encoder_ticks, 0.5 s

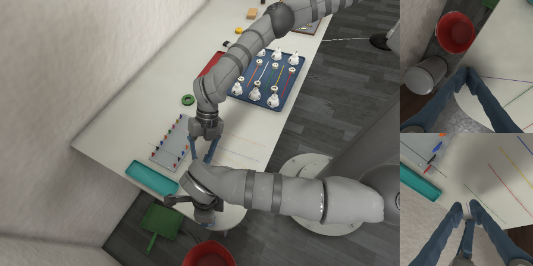R joints 67 14 -73 61 92 -69 139, 701 23 68, 27 44 -86, -93 -12 -35, 14. L joints 67 7 -62 34 81 -102 39, 709 185 13, 5 13 -99, -28 -95 -14, 0. Camera 676 312 688, 1 -55 -84, -98 16 -12
2812,2202,1215,2743,3100,1263,3635,14,2816,2125,1340,2432,2974,882,2494,0

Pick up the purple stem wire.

2806,2200,1216,2733,3094,1272,3629,0,2812,2124,1338,2426,2970,889,2489,0
